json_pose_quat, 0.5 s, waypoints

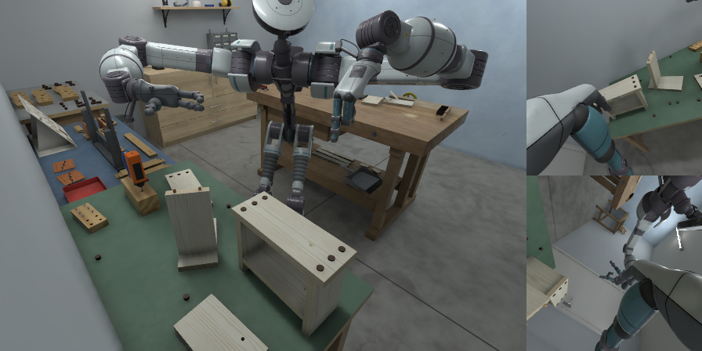R 710 -177 400, 69 73 0, -72 69 -3, 119, tips 21 -14 152, 30 130 153, 5 130 154. L 627 291 364, -2 1 -100, -97 26 3, 84, tips 21 14 152, 22 -128 153, 8 -54 93. Base. Camera 1362 279 646, -81 -24 -53, -28 96 0
{"right": {"position": [0.710, -0.177, 0.400], "rotation": [0.652, -0.288, 0.648, 0.270], "gripper": 0.119, "thumb": [0.021, -0.014, 0.152], "index": [0.030, 0.130, 0.153], "middle": [0.005, 0.130, 0.154]}, "left": {"position": [0.627, 0.291, 0.364], "rotation": [0.005, 0.608, -0.794, -0.012], "gripper": 0.084, "thumb": [0.021, 0.014, 0.152], "index": [0.022, -0.128, 0.153], "middle": [0.008, -0.054, 0.093]}, "base": [0.000, 0.000, 0.000]}

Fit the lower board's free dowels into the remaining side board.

{"right": {"position": [0.710, -0.176, 0.400], "rotation": [0.651, -0.288, 0.648, 0.270], "thumb": [0.022, -0.013, 0.152]}, "left": {"position": [0.627, 0.292, 0.363], "rotation": [0.006, 0.608, -0.794, -0.012], "index": [0.022, -0.129, 0.153]}, "base": [0.014, 0.031, -0.031]}
